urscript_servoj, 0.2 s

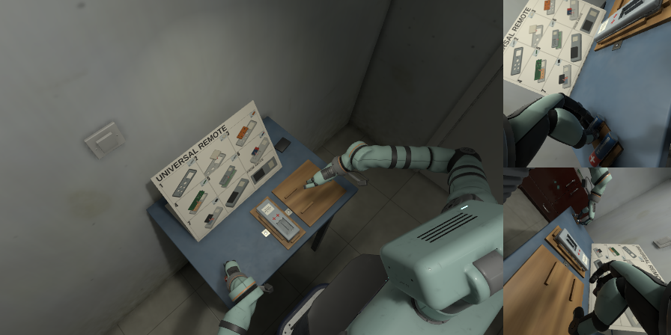R joints 19 62 -30 117 82 -51 -23, 429 -217 87, 31 2 -95, 32 94 12, 31, tips 13 10 91, 13 69 92, 5 37 62. L joints 26 52 -52 122 36 -81 70, 405 187 20, 6 16 -98, -93 36 0, 9, tips 13 -29 104, 17 -52 105, 3 -51 105. Torso joints 271. Base. Camera 165 281 1126, 39 -32 -86, -68 -73 -3
servoj([0.3344, 1.0839, -0.5267, 2.0462, 1.4348, -0.8844, -0.4036]) # right
rq_move(158) # right
set_thumb([0.013, 0.010, 0.091]) # right
set_index([0.013, 0.069, 0.092]) # right
set_middle([0.005, 0.037, 0.062]) # right
servoj([0.4554, 0.8999, -0.9109, 2.1250, 0.6270, -1.4117, 1.2132]) # left
rq_move(225) # left
set_thumb([0.013, -0.029, 0.104]) # left
set_index([0.017, -0.052, 0.105]) # left
set_middle([0.003, -0.051, 0.105]) # left
set_torso([0.271])
set_base([0.000, 0.000, 0.0000])

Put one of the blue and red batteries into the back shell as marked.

set_middle([0.005, 0.037, 0.061]) # right
servoj([0.4696, 0.9126, -0.8909, 2.1602, 0.6752, -1.4555, 1.2229]) # left
rq_move(255) # left
set_thumb([0.014, -0.039, 0.101]) # left
set_index([0.017, -0.046, 0.103]) # left
set_middle([0.004, -0.048, 0.104]) # left
set_base([0.000, 0.000, -0.0002])
